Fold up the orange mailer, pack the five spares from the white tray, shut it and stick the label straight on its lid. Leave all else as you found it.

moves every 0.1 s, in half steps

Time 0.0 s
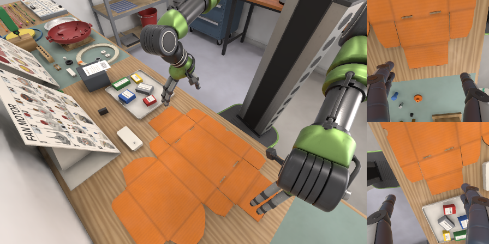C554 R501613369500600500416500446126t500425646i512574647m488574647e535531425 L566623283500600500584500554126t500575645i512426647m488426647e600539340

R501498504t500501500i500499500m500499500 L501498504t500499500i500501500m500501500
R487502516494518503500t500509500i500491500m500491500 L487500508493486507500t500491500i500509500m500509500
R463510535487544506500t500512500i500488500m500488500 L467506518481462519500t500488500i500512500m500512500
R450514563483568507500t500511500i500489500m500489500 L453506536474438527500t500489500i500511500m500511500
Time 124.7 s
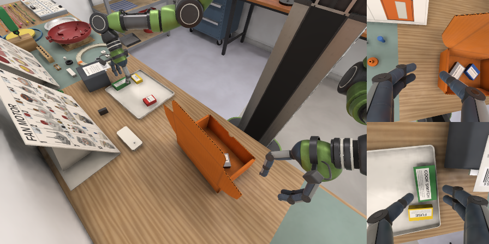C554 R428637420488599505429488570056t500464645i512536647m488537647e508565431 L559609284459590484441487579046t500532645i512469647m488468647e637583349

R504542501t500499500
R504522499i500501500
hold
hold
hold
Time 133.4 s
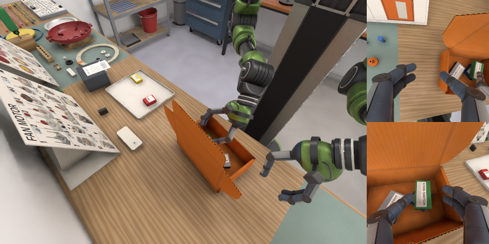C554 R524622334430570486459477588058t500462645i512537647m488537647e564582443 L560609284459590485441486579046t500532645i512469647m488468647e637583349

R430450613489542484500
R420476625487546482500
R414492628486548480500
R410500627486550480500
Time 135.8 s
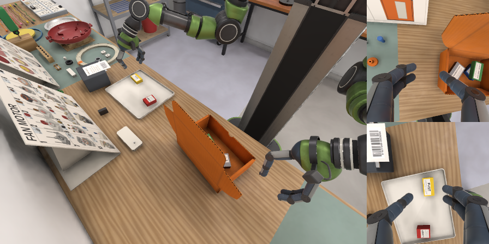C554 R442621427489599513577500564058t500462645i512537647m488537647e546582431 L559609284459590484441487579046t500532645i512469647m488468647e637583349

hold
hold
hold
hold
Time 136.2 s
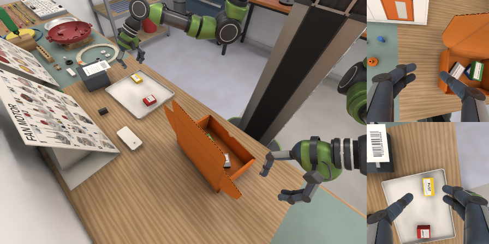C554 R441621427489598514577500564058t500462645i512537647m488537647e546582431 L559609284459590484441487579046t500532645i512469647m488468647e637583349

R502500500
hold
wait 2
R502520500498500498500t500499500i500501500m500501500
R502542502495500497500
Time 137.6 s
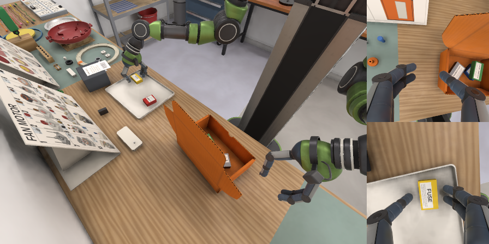C554 R441641427493599510577499564060t500461645i512538647m488538647e545582432 L560609284459590484441487579046t500532645i512469647m488468647e637583349

hold
R502502500
R502500500
hold
Rt500504500i500496500m500496500
Rt500505500i500495500m500495500
Rt500505500i500495500
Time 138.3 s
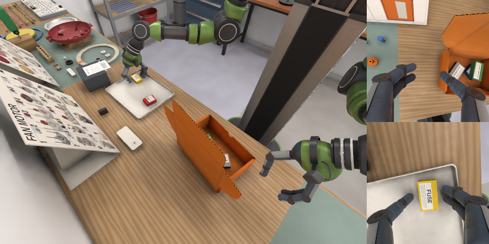C554 R442642427493599510577499564055t500464645i512535647m488537647e545582432 L560609284459590484441487579046t500532645i512469647m488468647e637583349

Rt500505500i500495500m500495500
Rt500505500i500495500m500495500
Rt500505500i500495500m500495500
Rt500505500i500495500m500495500
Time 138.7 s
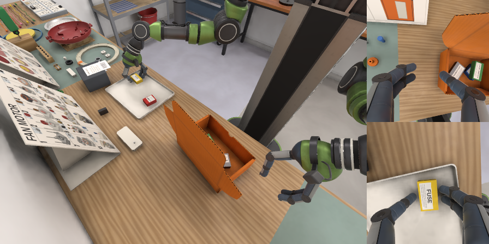C554 R442642427493599510577499564045t500469645i512530647m488533647e545582432 L560609284459590484441487579046t500532645i512469647m488468647e637583349

Rt500505500i500495500m500495500
Rt500505500i500495500m500495500
Rt500505500i500495500m500495500
Rt500505500i500494500m500495500
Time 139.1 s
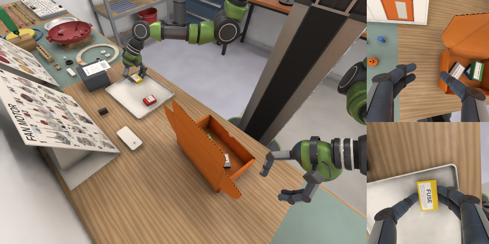C554 R442642427493599510577499564036t500474645i512525647m488529647e545582432 L560609284459590484441487579046t500532645i512469647m488468647e637583349

Rt500499500i500499500m500495500
R502496500i500500499m500495500
R502472500t500501500i500498499m500499500
R505440495500498502500t500509498i500493498m500497499
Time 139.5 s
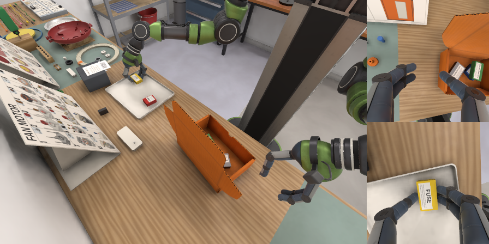C554 R442642427493599510577499564034t500473646i512525647m488525647e546582432 L560609284459590484441487579046t500532645i512469647m488468647e637583349

R527404469500490502500t500516495i500489497m500493497
R551386443500484502500t500519493i500485496m500488496
R553408442500484500500t500517494
R538442461
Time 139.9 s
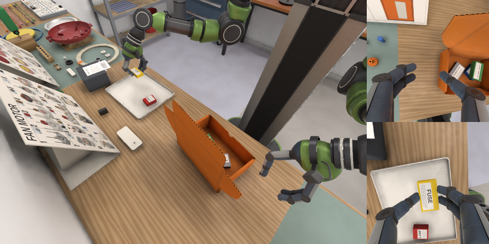C554 R446627421491599510573500568031t500477645i512525647m488525646e550582431 L559609284459590484441487579046t500532645i512469647m488468647e637583349

Rt500515495
hold
hold
hold
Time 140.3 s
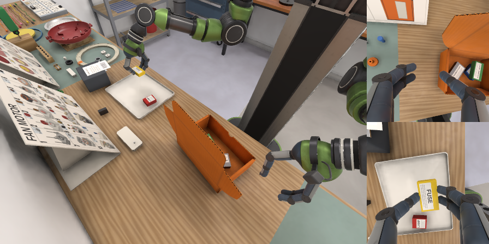C554 R448624419491599509572500570031t500477645i512524647m488525646e551582431 L559609284459590484441487579046t500532645i512469647m488468647e637583349

R537494469500490500500
R574490437500478500500
R606486409500468500500
R618484397500462500500
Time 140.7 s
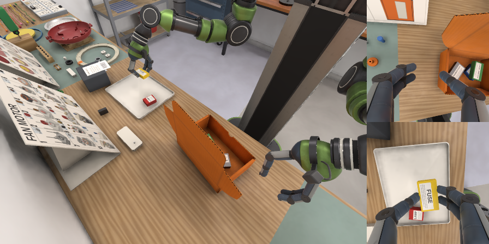C554 R456623412491599509566500575031t500477645i512524647m488525646e557583431 L559609284459590484441487579046t500532645i512469647m488468647e637583349

R622484394498462500500
R624486394498462498500
R623486392498462498500
R622486392500462498500
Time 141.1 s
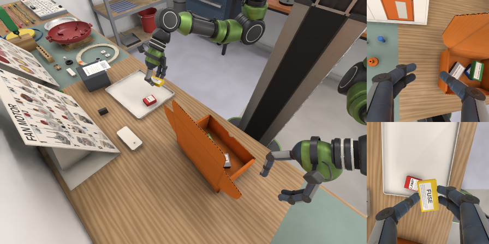C554 R474621395489599507550500587031t500477645i512524647m488525646e570583433 L560609284459590484441487579046t500532645i512469647m488468647e637583349

R621486390500462498500
R619486388498464498500
R617486387498466498500
R614488383498468498500
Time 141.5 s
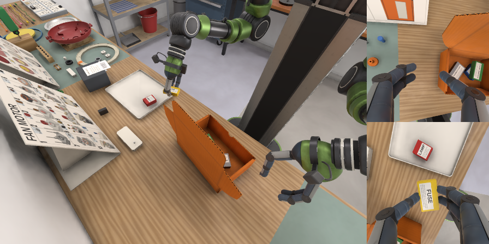C554 R492619378488599505532499595031t500477645i512524647m488525646e575582439 L560609284459590484441487579046t500532645i512469647m488468647e637583349

R611490379498470498500
R609492378498472498500i500484495
R604492375498474498500
R600494371498476498500
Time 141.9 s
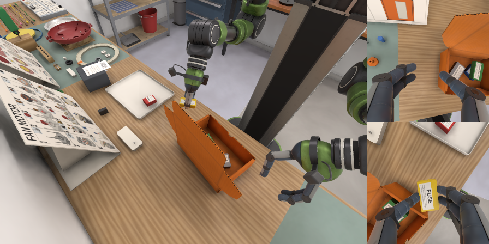C554 R508618360488599503517499599031t500477645i512524647m488525646e571582441 L560609284459590484441487579046t500532645i512469647m488468647e637583349

R595496366498480498500
R592498362498484498500
R589500359498486498500
R587506359500488500500
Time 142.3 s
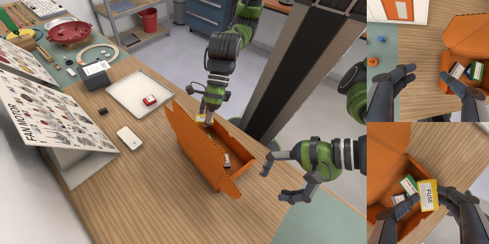C554 R522618339488599501508499600031t500477645i512524647m488525646e564583433 L560609284459590484441487579046t500532645i512469647m488468647e637583349

R584518362500488500500
R579534371498488500500
R562568398498490498500
R543598432
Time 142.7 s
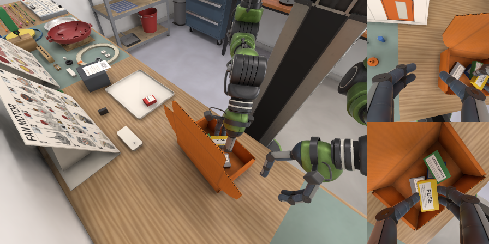C554 R534622319487599501501499600031t500477645i512524647m488525646e560582419 L560609284459590485441487579046t500532645i512469647m488468647e637583349

R525598465
R512578486
R504550497
R500532502
